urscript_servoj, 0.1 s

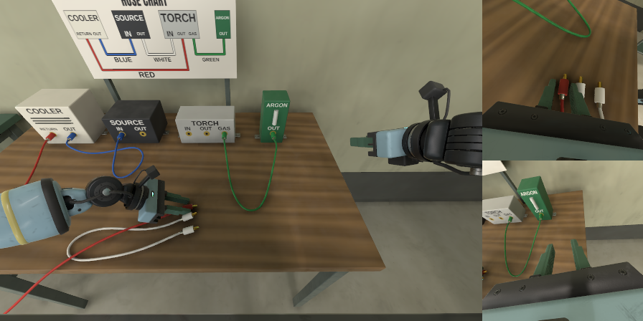R joints -17 118 29 131 -133 39 77, 515 -291 1079, 76 16 -63, 20 -98 0, 32. L joints 79 59 -86 106 -74 33 -50, 466 166 867, 19 -73 -65, -97 -25 0, 27. Torso joints 462. Base. Head 0 46. Camera 159 0 1381, 69 0 -72, 0 -100 0
servoj([-0.2935, 2.0623, 0.5056, 2.2807, -2.3295, 0.6878, 1.3480]) # right
rq_move(180) # right
servoj([1.3741, 1.0264, -1.4946, 1.8431, -1.2960, 0.5742, -0.8799]) # left
rq_move(191) # left
set_torso([0.462])
set_base([0.000, 0.000, 0.0000])
set_head([-0.0013, 0.8029])

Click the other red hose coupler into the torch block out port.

rq_move(254) # left
